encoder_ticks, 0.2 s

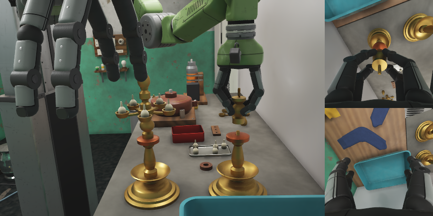R joints 46 -8 95 30 110 160 -26, 386 -513 342, 0 0 -100, 0 100 0, 126, tips 18 -74 147, 18 74 147, -18 74 147, -18 -74 147. L joints -38 36 2 74 121 146 154, 502 -126 210, 0 0 -100, -100 9 0, 10, tips 20 14 146, 18 -12 145, -18 -4 145, -18 8 145. Torso joints 821. Base. Camera 540 -766 391, -31 91 -27, 95 31 -6
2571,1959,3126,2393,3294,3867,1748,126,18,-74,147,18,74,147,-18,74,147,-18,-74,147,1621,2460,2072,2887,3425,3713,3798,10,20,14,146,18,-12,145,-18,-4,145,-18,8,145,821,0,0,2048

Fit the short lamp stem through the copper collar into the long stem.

2571,1959,3126,2393,3294,3867,1747,126,18,-74,147,18,74,147,-18,74,147,-18,-74,147,1621,2457,2060,2891,3453,3681,3835,0,18,0,139,19,8,135,-17,10,138,-18,-8,137,821,0,0,2048
